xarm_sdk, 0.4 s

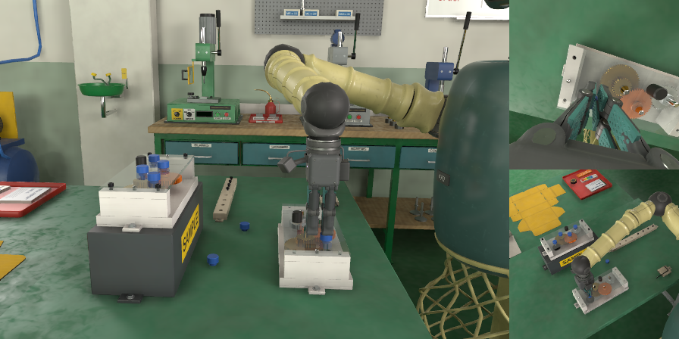R 561 226 953, -1 0 -100, -12 -99 0, 7. Base. Camera 761 1029 1271, -9 -97 -25, -100 8 2
arm.set_servo_cartesian([561.0, 225.9, 953.1, -179.9, 0.5, -7.0])
arm.set_gripper_position(50)
base.move(0.0, 0.0, 0.0)

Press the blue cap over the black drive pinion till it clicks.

arm.set_servo_cartesian([561.3, 225.9, 959.0, -180.0, 0.3, -7.0])
arm.set_gripper_position(63)
